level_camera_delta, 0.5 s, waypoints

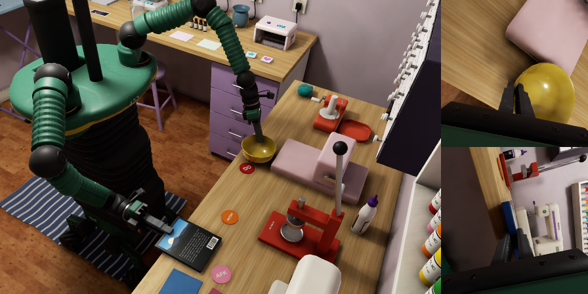R -119 1000 665, 88 0 -48, 0 -100 0, 13. L 213 964 1106, 30 92 -26, -15 -22 -96, 7. Base. Camera 1868, 3 68 74, 100 -5 0

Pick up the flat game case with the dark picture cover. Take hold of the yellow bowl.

R499478500500500500487 L482476510499500500493 B500500500
